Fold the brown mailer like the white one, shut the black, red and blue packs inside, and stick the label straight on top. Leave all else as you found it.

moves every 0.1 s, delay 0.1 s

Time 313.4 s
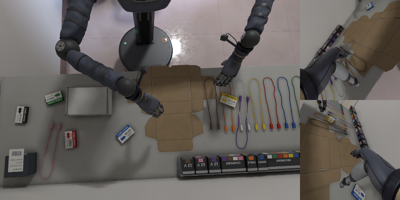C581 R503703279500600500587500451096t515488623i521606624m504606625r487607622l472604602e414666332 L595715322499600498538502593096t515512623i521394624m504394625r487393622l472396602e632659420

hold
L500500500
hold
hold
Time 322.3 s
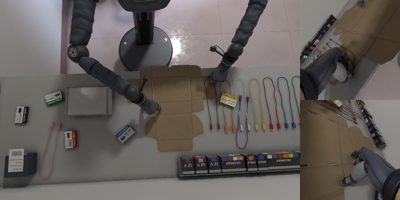C581 R504741281500600500587500452065t515493624i515601625m506544574r490541566l478540559e417685336 L595745324499600498537502593000t518461607i519448608m507457568r490460560l479461555e631668416

L500491499m500500497r500499498
L500488499l500499499
L500485499m500499498r499499499l500499499
L500485498r499499499
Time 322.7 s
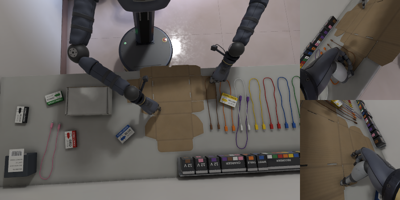C581 R504741281500600500587500452065t515493624i515601625m506544574r490541566l478540559e417685336 L595740323499600498537502593000t518461607i519448609m507456565r490459559l478459553e631666417

L500490499
Lr500499499
hold
hold
R499502500 L501489498
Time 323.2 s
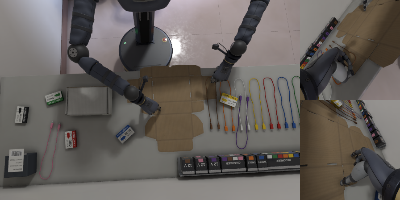C581 R504741281500600500587500452065t515493624i515601625m506544574r490541566l478540559e417685336 L595738323499600498537502593000t518461607i519448609m507456564r490458558l478459552e632665417

R499504500 L502478496
L502473495
L503475495
R495501501 L505484496
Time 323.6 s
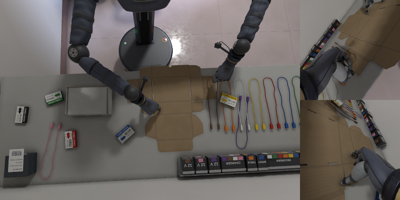C581 R504742281500600500587500452065t515492624i515601625m506544574r490541566l478540559e417685336 L596729321499600498537502593000t518461607i519448609m507456564r490458558l478459552e632663417

R490501501t499500500 L506494497
R485500501
R482501500
R481501500
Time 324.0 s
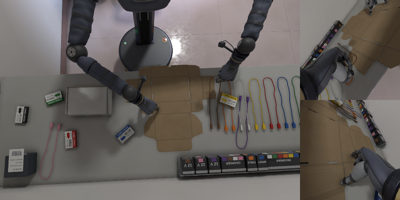C581 R500742281500600500587500452064t515493624i515601625m506544574r490541566l478540559e413685338 L598727320499600498537502593000t518461607i519448609m507456564r490458558l478459552e632663417

R481500500
R481501500 L500501500
R481501501t499498500
R481501501 L500500500
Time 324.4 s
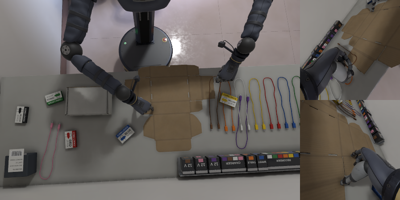C581 R492742281500600500587500451064t515493624i515601625m506544574r490541566l478540559e407685340 L598727320499600498537502593000t518461607i519448609m507456564r490458558l478459552e632663417

R482501501
R488500500
hold
hold
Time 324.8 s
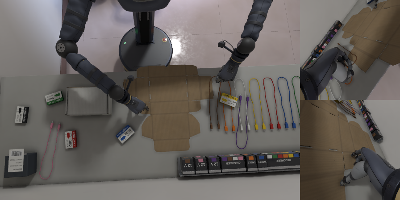C581 R486742281500600500587500452066t515492624i515601625m506544574r490541566l478540559e403685342 L598727320499600498537502593000t518461607i519448609m507456564r490458558l478459552e632663417

hold
R500501500
R499502500
R496502500
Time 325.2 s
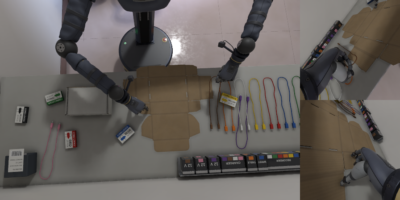C581 R486742281500600500587500452066t515492624i515601625m506544574r490541566l478540559e403685342 L598727320499600498537502593000t518461607i519448609m507456564r490458558l478459552e632663417

R491502500t500501499
R486502501
R483502501
R481502500
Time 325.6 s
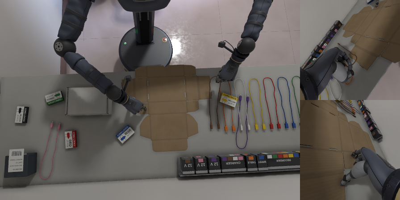C581 R481742281500600500587500452065t515493623i515602625m506544574r490541566l478540559e400685343 L598727320499600498537502593000t518461607i519448609m507456564r490458558l478459552e632663417

R482501501t500499499e488495505
R482501501t499496498i499498501
R483502501
R489501500
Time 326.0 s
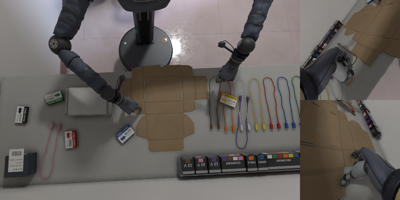C581 R474742282500600500588500452068t515490622i515602625m506544574r490541566l478540559e395683346 L598727320499600498537502593000t518461607i519448609m507456564r490458558l478459552e632663417

Rt500500502i500498501
R499501500t500507504i500495502m500500499r500500498l501500499
Rt501510504i501493502m501500497r500500497l501500497
L500501500
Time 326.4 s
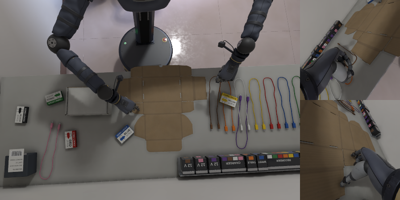C581 R473742282500600500587499452065t515492624i515599626m506544573r491541565l479540558e394683346 L598727320499600498537502593000t518461607i519448609m507456564r490458558l478459552e632663417

R497502501m500500497r499500497 L500509501
R495503502m500500497r499500497l500500498 L501517503
R494503502m500500497l500500498 L502521504
R494503502m500500497r500500497l500500498 L502522504
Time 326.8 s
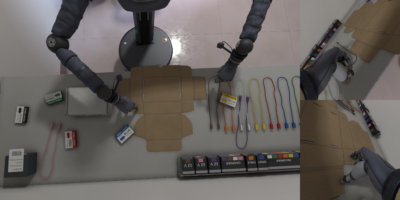C581 R471741282500600500587500451057t516498626i515596627m506544569r490540561l479540555e393683347 L598732322499600498537502593000t518461607i519448609m507456564r490458558l478459552e632664417

R494503503m500500497l500501498 L502522503
R493504503m500500497r500501497 L501521503
R493504503m500500497l500501498 L500517502
R493504503m500501498 L500514501
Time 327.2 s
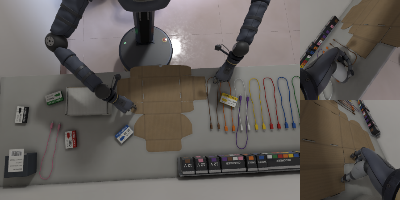C581 R469741283500600500587500452053t516501627i515595627m506544565r490541558l478541553e391683348 L599742323499600498537502593000t518461607i519448609m507456564r490458558l478459552e631666417

R495504502r500501499 L500512500
R497504501 L499511500
Rr500501499 L500507500
hold
